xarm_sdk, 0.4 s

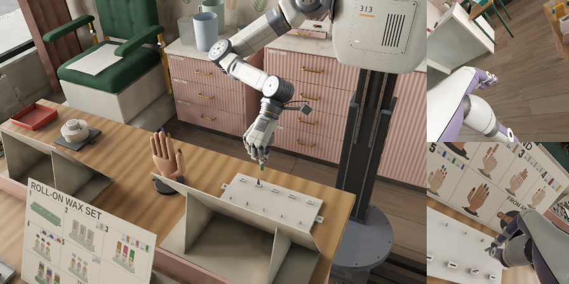R 491 -211 145, 7 0 -100, 99 -13 7, 0, tips 15 38 125, 17 50 125, 6 43 65, -10 41 57, -21 40 52. L 450 250 430, 0 0 -100, -94 -34 0, 96, tips 15 12 123, 21 -106 124, 4 -106 125, -13 -107 122, -28 -104 102. Base. Camera 1269 137 913, -65 -43 -62, -50 86 -8
right.set_servo_cartesian([490.8, -210.9, 145.0, 175.8, -0.8, 82.4])
right.set_gripper_position(0)
right.move_thumb(14.9, 38.3, 124.9)
right.move_index(16.8, 50.4, 125.2)
right.move_middle(6.2, 43.4, 64.6)
right.move_ring(-9.7, 40.8, 57.1)
right.move_little(-21.2, 39.7, 52.1)
left.set_servo_cartesian([449.9, 250.5, 430.3, -180.0, 0.1, -69.9])
left.set_gripper_position(850)
left.move_thumb(15.0, 12.0, 123.1)
left.move_index(21.1, -105.6, 124.2)
left.move_middle(4.0, -106.2, 125.3)
left.move_ring(-12.6, -106.9, 121.5)
left.move_little(-28.2, -104.4, 102.2)
base.move(0.0, 0.0, 0.0)

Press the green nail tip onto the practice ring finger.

right.set_servo_cartesian([506.0, -305.6, 183.9, 175.8, -0.8, 82.0])
right.move_thumb(15.9, 50.7, 120.8)
right.move_index(17.8, 44.3, 123.2)
right.move_middle(6.2, 44.8, 62.5)
right.move_ring(-9.7, 41.8, 56.3)
right.move_little(-21.2, 40.7, 51.3)
left.set_servo_cartesian([449.8, 250.1, 430.5, -180.0, 0.1, -69.9])
base.move(0.0, -0.1, 0.0)
